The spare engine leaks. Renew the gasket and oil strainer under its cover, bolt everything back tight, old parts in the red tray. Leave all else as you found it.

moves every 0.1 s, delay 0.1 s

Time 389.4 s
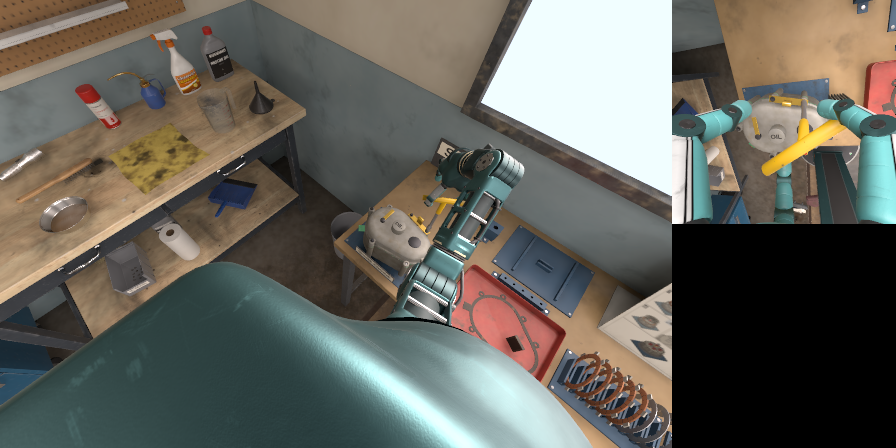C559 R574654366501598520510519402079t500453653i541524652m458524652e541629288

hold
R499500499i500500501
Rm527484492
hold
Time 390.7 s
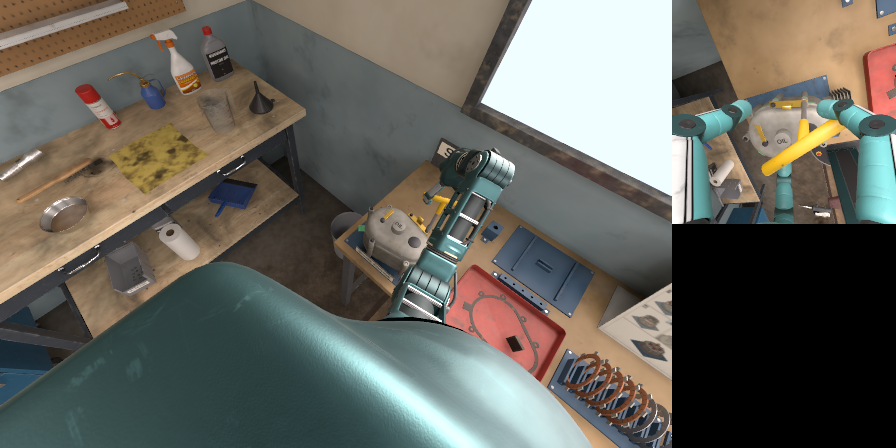C559 R575654366505598520493520402079t500453653i541524653m458524652e539630287

R500500499501514503500
hold
Ri499500500
Rm531482491
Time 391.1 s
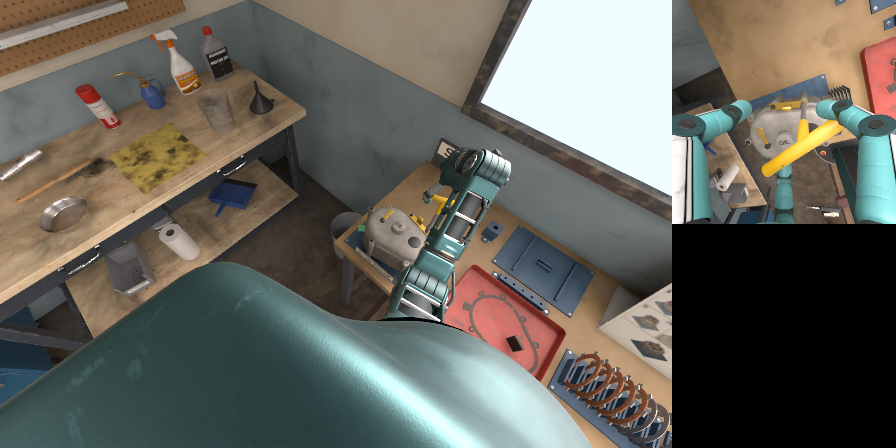C559 R576654365506598519488520403078t500453653i540523653m457525652e538630288

R499500499501510503500m531482490
R499500499501513503500
R499500498502516503500m532482490
R499500498502515504500
Ri502501500m535480490
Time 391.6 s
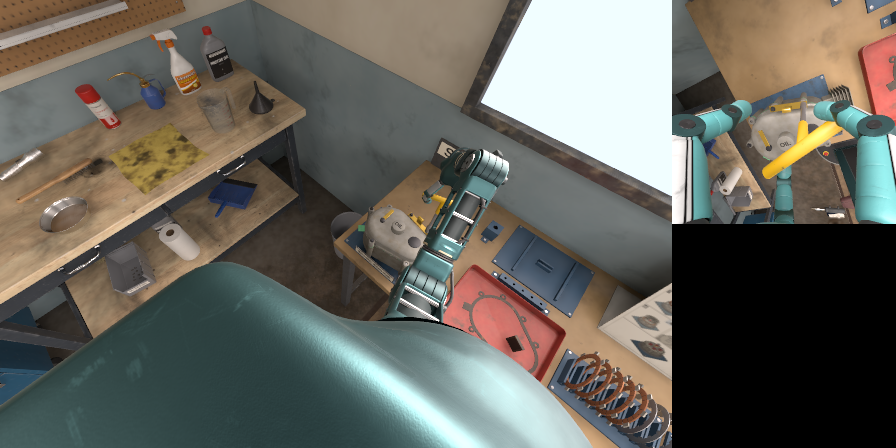C559 R576654365507598519484520403079t500453653i538522652m454526652e537631287

Ri504502500m536479489
R496500499i505503500m537479489
R496500499501510504500t500497500i508504500m536479489
R495500499501499504500i508505500
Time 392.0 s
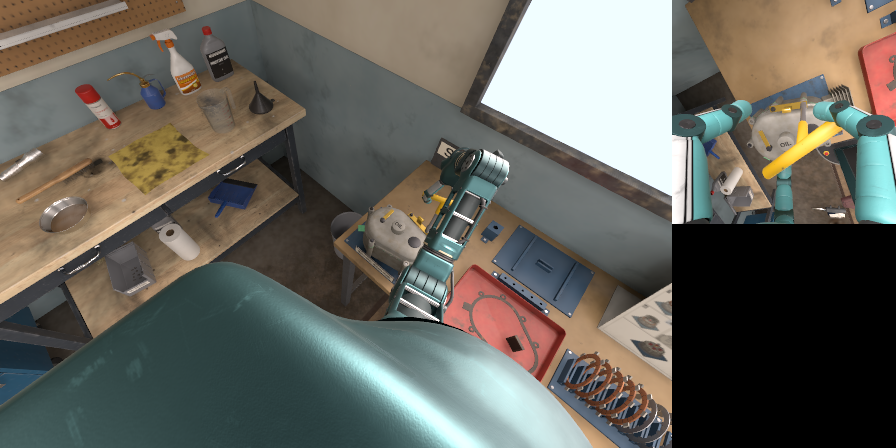C559 R576654365507598519484520403079t500453653i538522652m455526652e537631288

R493499499501488504500t500498500i509505500
R495493499501486503500
R498485499501490502500
R502476500502496502500m521488491
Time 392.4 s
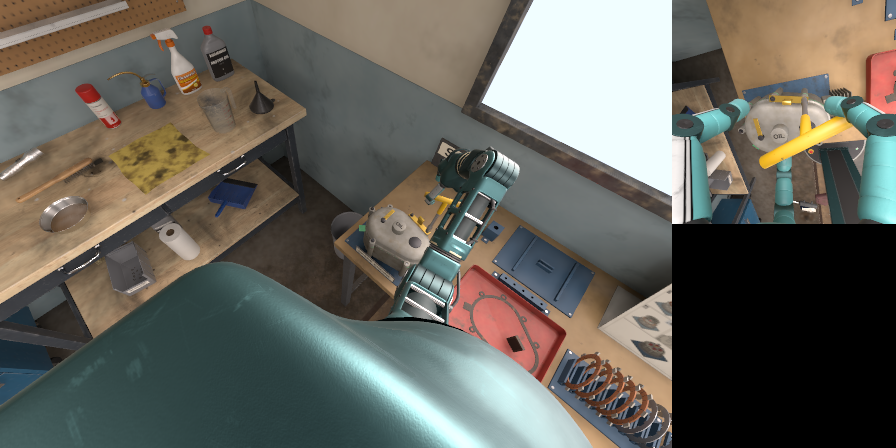C559 R574654365501598519506519402077t500451653i548528652m469518652e540629287

R503469500501499501500t500503500m514492495
R503476498498491499500t500508500i494497500m503498500
R501493497493479498500t500512500i490494500m491505504
R502502497491471497500t500512500i489494500m487507505
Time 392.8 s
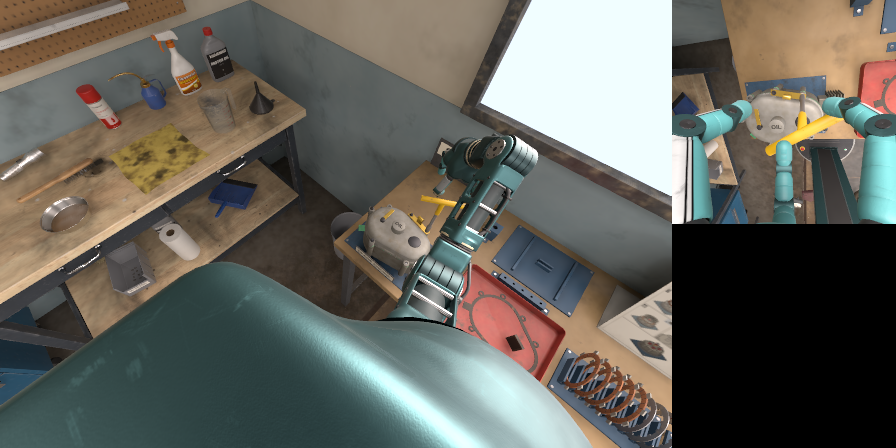C559 R574646365499599517518517403064t500455653i545526652m478512649e544625292

R502503497491469497500t500512500i490494500
R502502496491469496500t500511500i490494500
R502500494491471496500t500505500i490494500
R500499496495482498500t500504500i490494500
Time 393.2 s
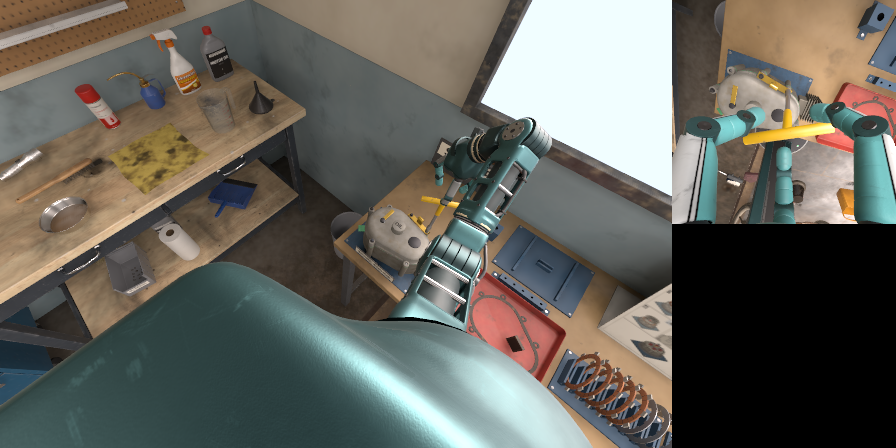C559 R575647362500600503559503419053t500470653i533519652m468518653e548616296

R499499498498493500500t500505499i496497499m507496499
Rt500516494i484491493m522487492
Rt500501500i498499500m504498500
R500501500m502499501
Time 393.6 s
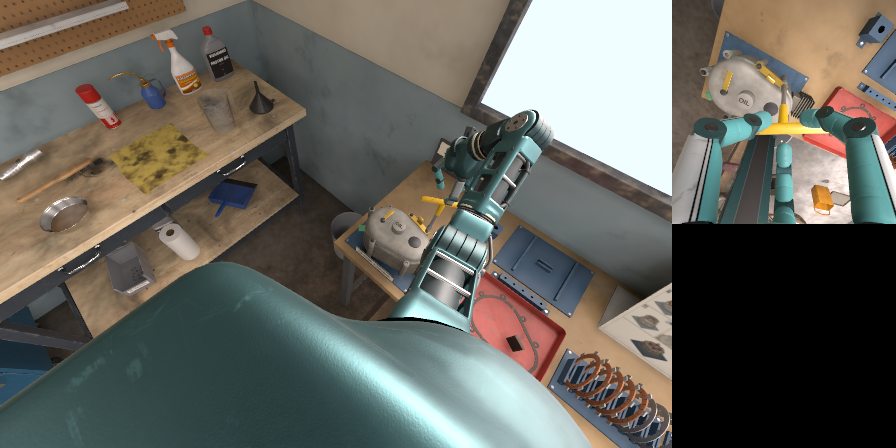C559 R575647362500600500568500426028t500480650i521512649m480512650e550612299

R499504496503499499500
R497509492505497498500t500496501
R498519492504497498500
R499528496t500503500i498499500m502499500
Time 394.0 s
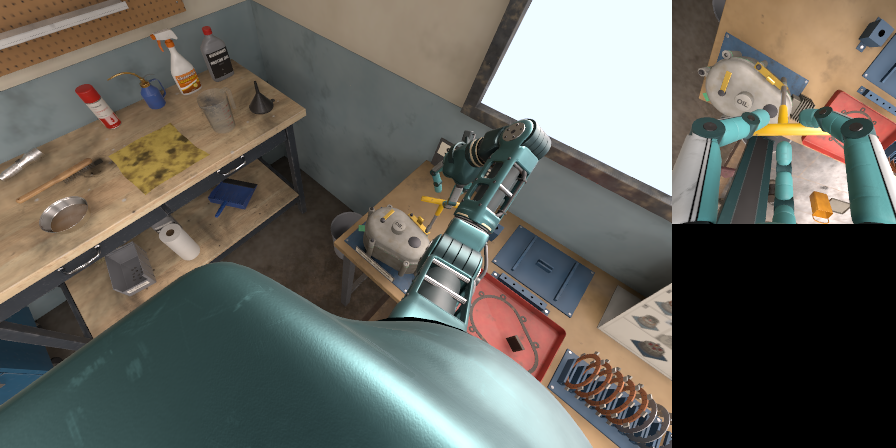C559 R574649360502600504569501428038t500473652i524514652m476514652e549616297

R500534499t500505500i493496500m507496500
R500534499500500500500i491495500m508495500
R500529498t500505500i496498500m504498500
R500522497t500505500i496498500m504498500
